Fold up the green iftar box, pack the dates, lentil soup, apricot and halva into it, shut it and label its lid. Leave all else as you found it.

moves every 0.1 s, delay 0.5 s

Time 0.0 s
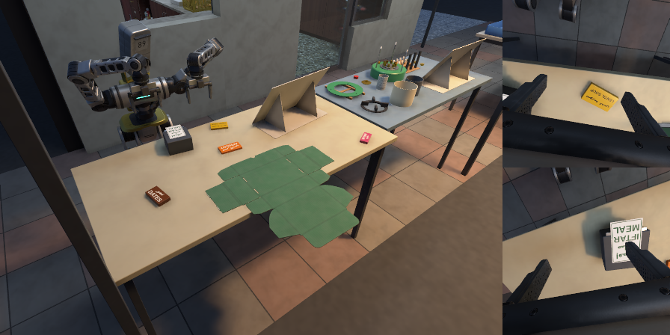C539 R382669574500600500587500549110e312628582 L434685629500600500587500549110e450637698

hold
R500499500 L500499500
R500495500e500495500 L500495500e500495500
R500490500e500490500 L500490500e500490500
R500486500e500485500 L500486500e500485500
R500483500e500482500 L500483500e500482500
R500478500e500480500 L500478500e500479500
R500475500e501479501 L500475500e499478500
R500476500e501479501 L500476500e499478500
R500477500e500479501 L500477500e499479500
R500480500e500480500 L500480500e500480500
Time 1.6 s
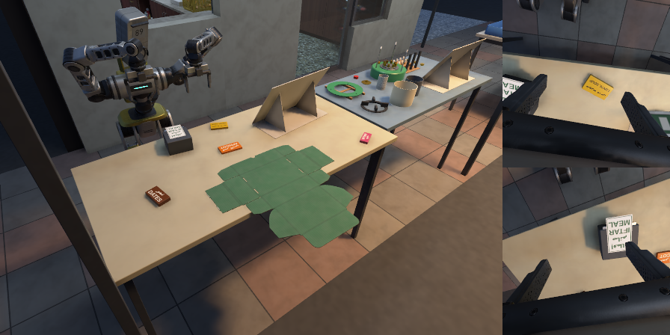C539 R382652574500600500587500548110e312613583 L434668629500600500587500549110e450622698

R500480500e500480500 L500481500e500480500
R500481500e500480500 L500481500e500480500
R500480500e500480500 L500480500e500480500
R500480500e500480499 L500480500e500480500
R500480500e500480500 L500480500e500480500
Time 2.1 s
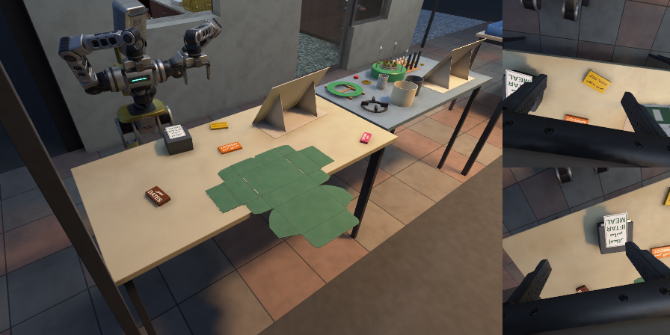C539 R382641574500600500587500548110e312602583 L434657629500600500587500549110e450611698

R500480500e500480500 L500480500e500480500
R500480500e500480500 L500479500e500480500
R500480500e500480500 L500480500e500480500
R500481500e500480500 L500481500e500480500
R500481500e500480500 L500481500e500480500
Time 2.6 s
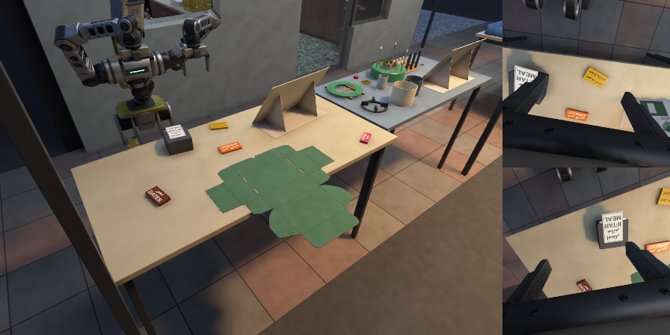C539 R382630574500600500587500548110e312591583 L434646629500600500587500549110e450600698

R500481500e500480500 L500481500e500480500
R500480500e500480500 L500480500e500480500
R500480500e500480500 L500480500e501480500
R500482500e500480499 L500482500e501481500
R500486500e499481498 L500486500e502482500
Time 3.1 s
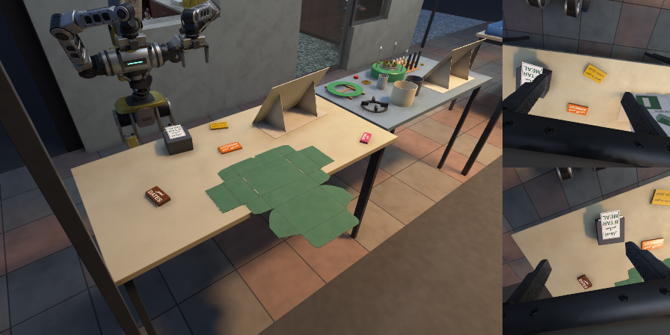C539 R382619574500600500587500548110e312580583 L434635629500600500587500549110e450589698

R500490500e499486499 L500490500e501486500
R500494500e500493500 L500495500e500493500
L500498500
hold
hold
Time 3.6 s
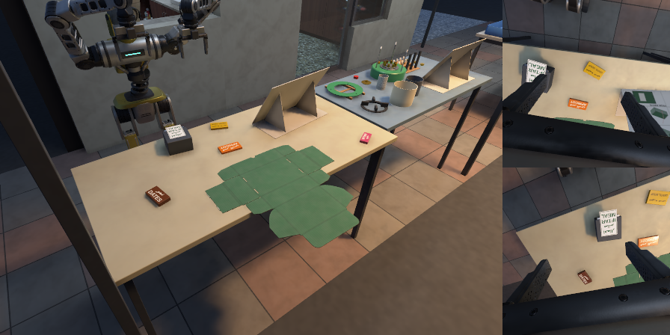C539 R382608574500600500587500549110e312569583 L434625629500600500587500549110e450578698

hold
B497500501
B490500506
B479500512
B467499518
B456499523
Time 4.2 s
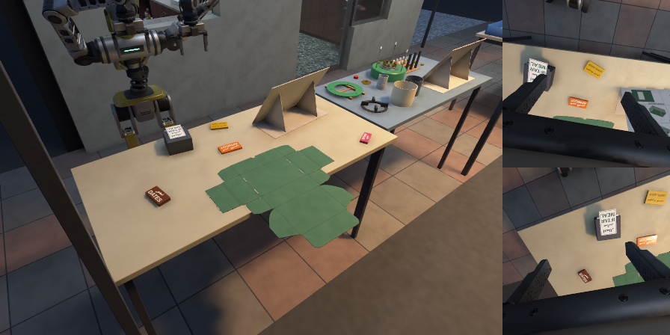C539 R382606574500600500587500548110e312565582 L434622629500600500587500549110e450574699

R499499502 L499499502 B448499528
B442499532
B438498534
B435498536
B435497536
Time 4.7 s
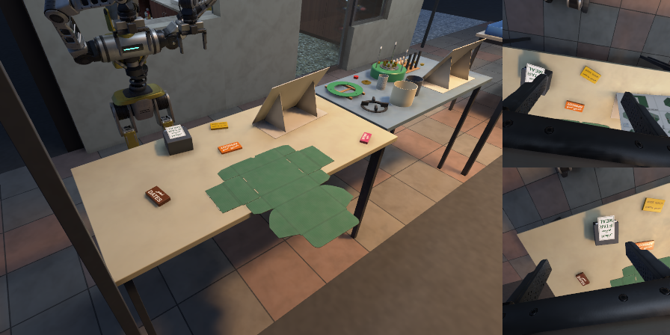C539 R381606583500600500586500551110e311565589 L432622639500600501586500551110e445574709

B436498535
B440498533
B445498531
B452498527
B461499521
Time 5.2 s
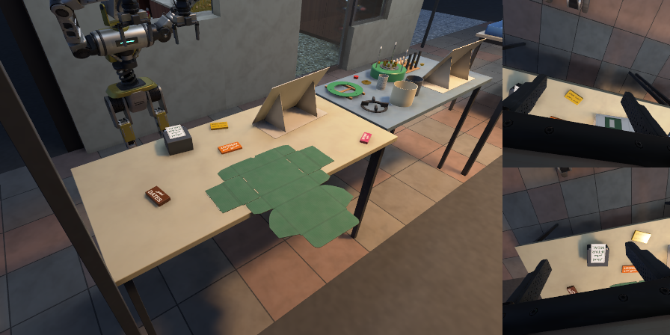C539 R374606616500600500579500561110e303565613 L417622677500600500579500562110e422574749

B471500516
B482500510
B494500505
B506500505
B518500513
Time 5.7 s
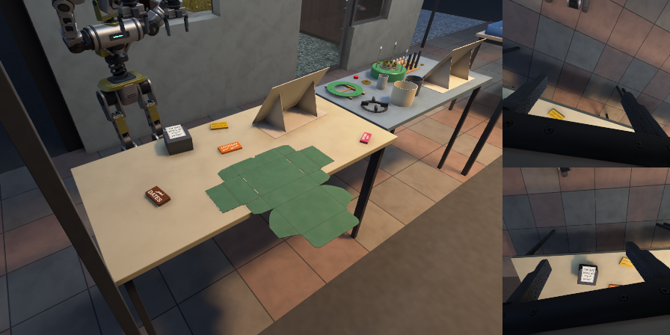C539 R362605647500600499571500571110e293565635 L397622714500600500571500571110e394574785

B530501524
B541502533
B550502540
B557502546
B562503549
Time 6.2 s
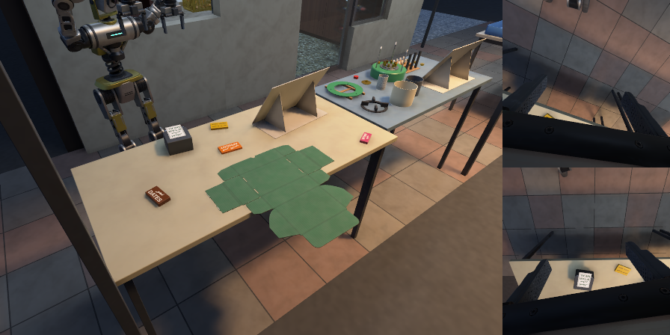C539 R359605655500600499568500573110e291565641 L392622723500600500568500573110e386574794

B564503551
L501500501 B563503550
L500500501 B559503548
B553502543
B546502537
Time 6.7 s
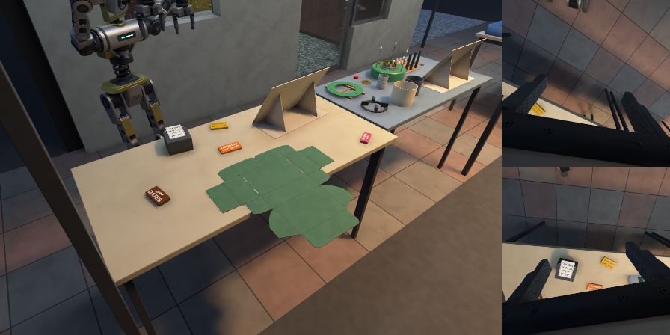C539 R387605650500600500558500581110e320565627 L410622721500600500558500582110e395574791

B536501529
B524500520
L498499500 B512500510
B507500500
B512500491
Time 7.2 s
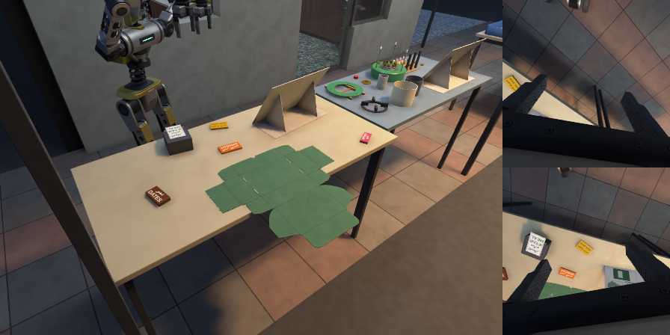C539 R427606648500600500542500591110e365565613 L437622723500600500542500591110e408574789

B524500482
B537499474
R503502497 B548498467
L502501498 B556498462
L501500498 B561498459
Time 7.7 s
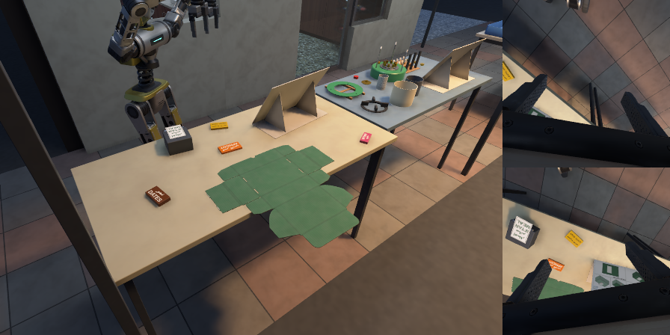C539 R441605649500600500536500593110e382565610 L446622724500600500536500593110e413574788

B563498457
B563498456
B560497458
B555497462
B547498467
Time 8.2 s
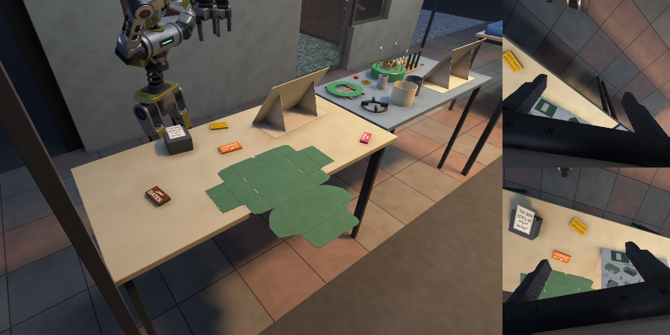C539 R454606631500600499546500589110e392565599 L468622705500600500546500589110e442574772

B538499473
B527500481
B515500489
R499499502 L498500502
hold
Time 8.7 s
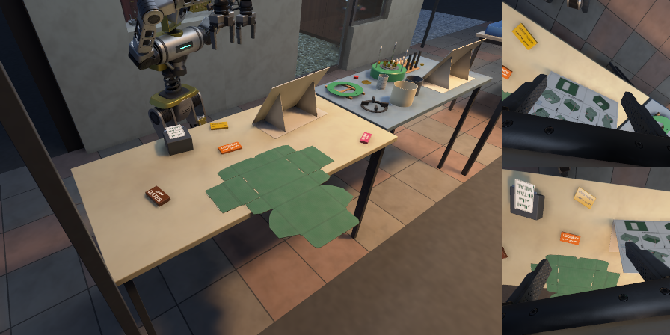C539 R474606600500600500559500581110e406565579 L499622671500600500559500581110e484574742

hold
hold
hold
R500500500
hold
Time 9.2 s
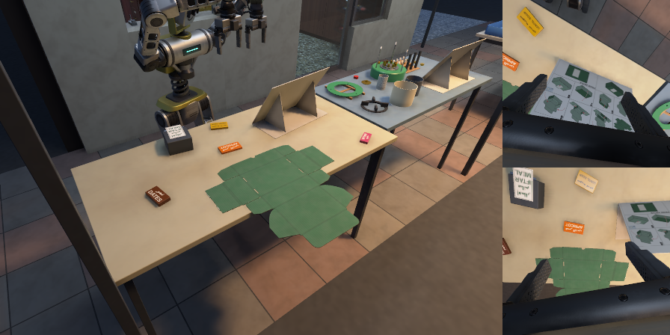C539 R480606587500600500564500577110e411565570 L509622657500600501564500577110e498574728

hold
hold
R501506489501506501468
R501514476501512501500
R501521463502518502500
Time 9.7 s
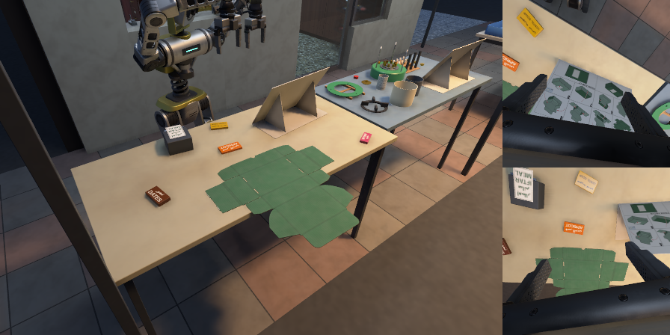C539 R479606588500600500564500577110e411565571 L508622657500600500564500577110e498574728

R500525455502522502500
R498526452502525503500
R496526452502525503500e498513485
R494527452502525504500e498513486
R491526452503526504500e498514485
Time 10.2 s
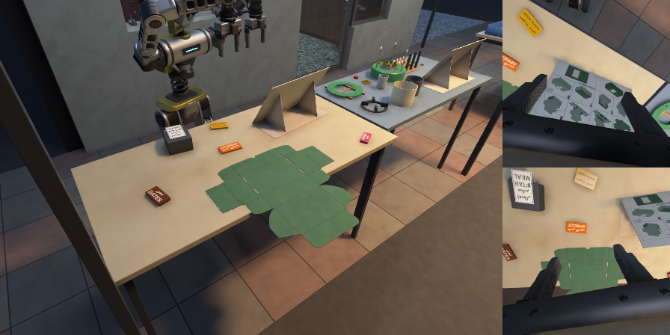C539 R480609581499600501573500568078e411566568 L508622657500600500564500577110e498574728

R487525453503526504500e496516483
R483524454503526505500e493521480
R477523456502526506500e491521480
R473522458502526506500e487521481
R469521461502527506500e483520482
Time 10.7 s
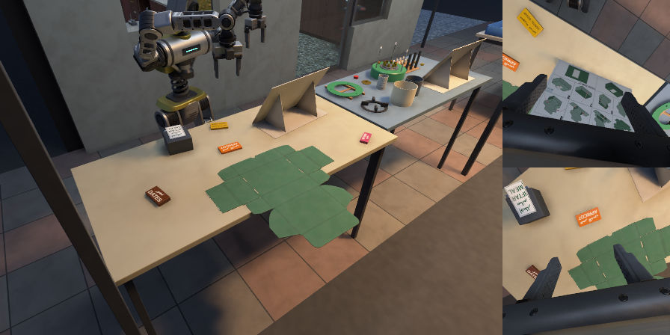C539 R478624555494600507596504528078e410574559 L508622657500600500564500577110e498574728

R466521463502528506500e481517484
R464522465501528506500e478517484
R463523467499528507500e477517486
R463523468498529507500e476518488
R464523470497530506500e476516490
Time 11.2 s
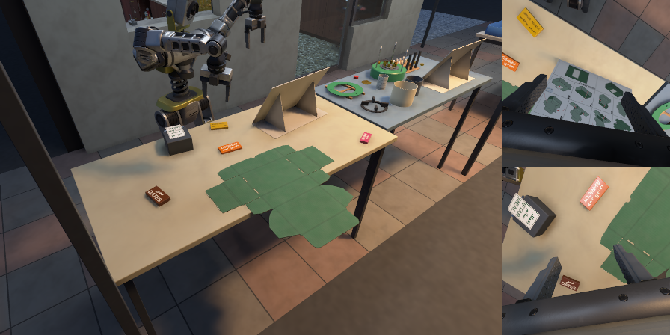C539 R467637531490598517597513478078e406585549 L508622657500600500564500577110e498574728

R465524472496530506500e476516491
R467525473495529505500e477516492
R470526474494529505500e478517494
R471527474493530504500e480517494
R472527475493530504500e481517496
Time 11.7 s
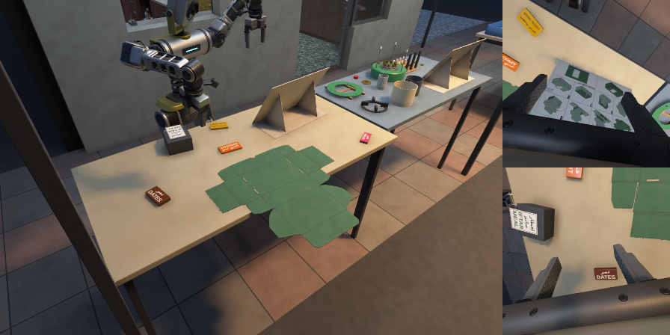C539 R447649512489597522569523431078e394595540 L508622657500600500564500577110e498574728

R473528476493530503500e482517497
R475529477493530502500
R475530477493530501500
R476532477493530501500
R476535478493530500500e489518498
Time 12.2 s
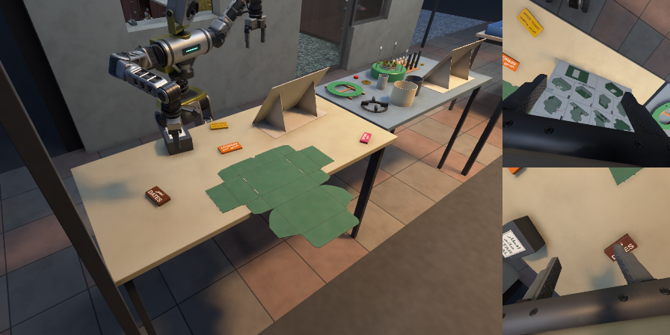C539 R430663497492598517518518403078e382604536 L508622657500600500564500577110e498574728

R477539478493529500500e491521499
R479542480494527499500e496519499
R486538486496519499500
R492530492497511499500
R498517497
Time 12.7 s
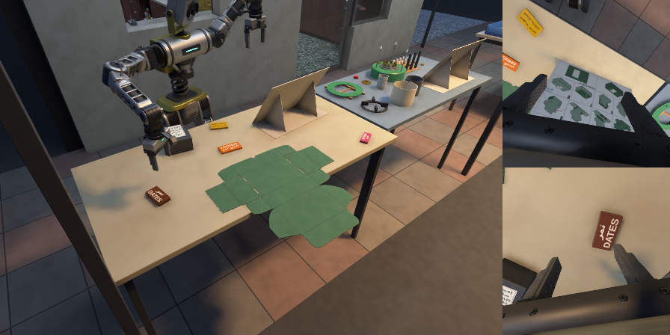C539 R416680484497600508462506408078e374612535 L508622657500600500564500577110e498574728

R499505499
hold
hold
hold
L501500500500499500500
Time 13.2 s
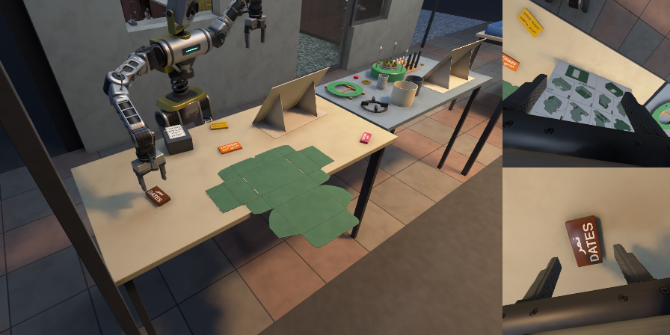C539 R408700476500600500431500428078e372621534 L508622657500600500564500577110e498574728

L502499502499497499500
L505498503498495499500
L507498505497493499500
L509498506496489498500
L511497508495487498500
L513496509493485498500
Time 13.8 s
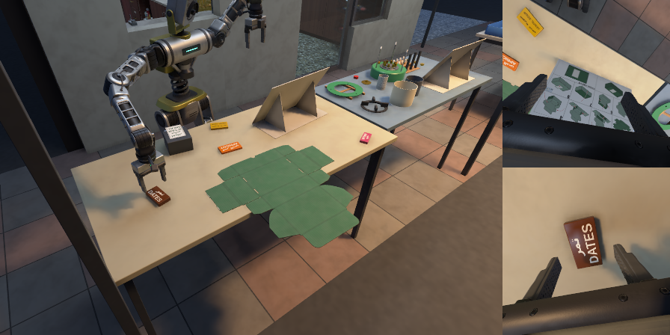C539 R408700476500600500431500427078e372622534 L509622657500600500563500578110e498574728

L515497510492482498500e495513518
L516498511492480499500e494513518
L517498512491479499500e496518519
L517499512489477500500e497522520
L517500511488476501500
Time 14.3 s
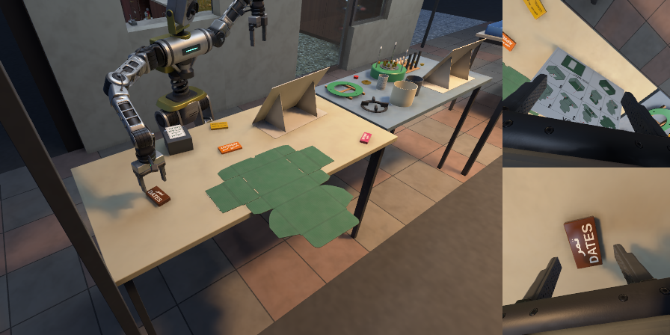C539 R408700476500600500431500427078e372622534 L513621661504600493548505588110e497577734

L517501509487476502500
L518502506486476504500e502530514
L517504503486476505500e503530511
L516504500486476506500e506531507
L515505495485477507500e509533503
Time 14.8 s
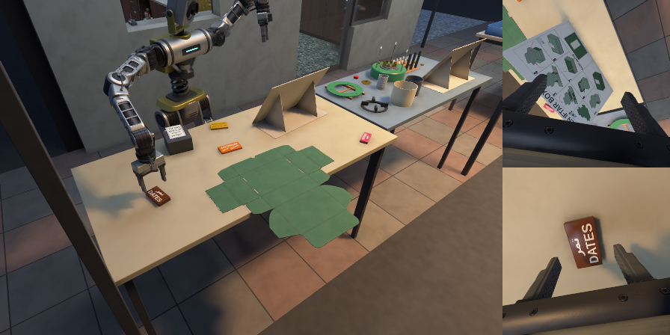C539 R408700476500600500431500427078e372622534 L522620667511597477509522597110e495587744

L513504489484478508500e512535499
L511503483484479509500e516533493
L509501478485481510500e518531488
L507499472485483510500
L504496467485484510500e522524478
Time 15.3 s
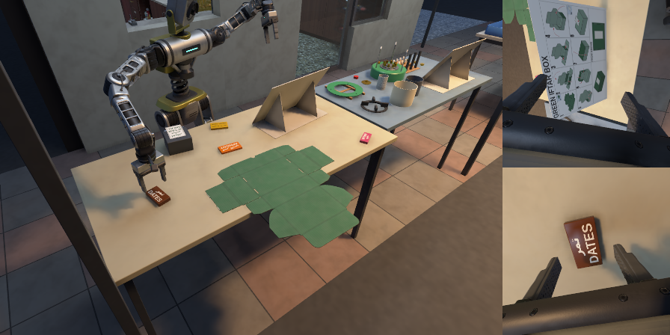C539 R408700476500600500431500427078e372622534 L531621669518589458464545582110e497604751

L500492462486486510500e521513475
L496487459487488509500e522509471
L491488459489488511500e522505467
L485495462492487516500e519502468
L481500466495486519500e516498470
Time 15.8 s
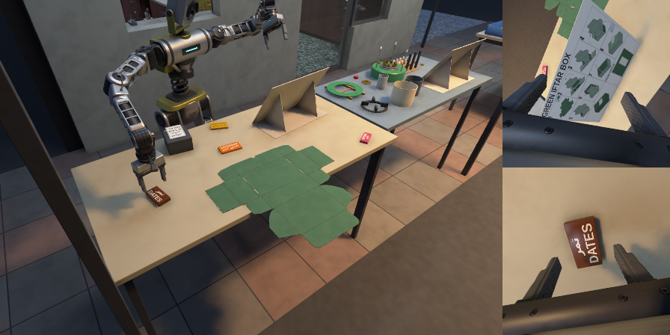C539 R408700476500600500431500427078e372622534 L536622657521577440431555547110e506622746

L479502468497486519500e514494470
L477501469499486517500e513490470
Re499500500 L477501471500486515500e511488470
Re499500500 L477500473500486513500e509487471
Re499500500 L477500476500486511500e507485472
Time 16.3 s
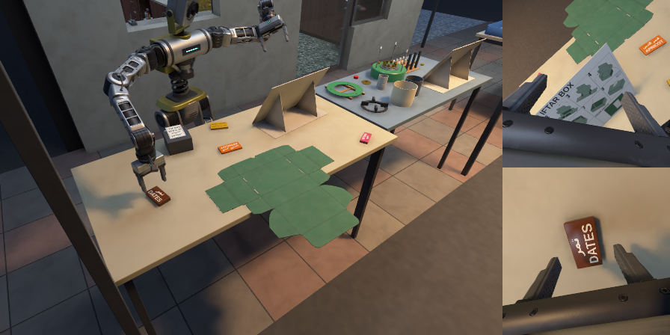C539 R408700476500600500431500427078e372622534 L532618636520570432411542517110e518627729

L478499479501487510500e505484473
L479499481501487508500e503481476
L481500483501486506500e501480476
L483500485500487505500e500482480
L484500487500488504500e499483481
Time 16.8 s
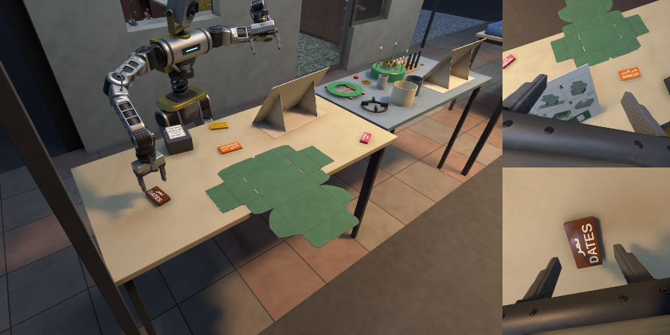C539 R408700476500600500431500427078e372622534 L520618620517574435402515491110e525622713

L486500489500488503500e498482483
L489500491499489502500e497484486
L491500493499490501500e497486488
L492500494499492501500e496487489
L493500495499493501500e496488491
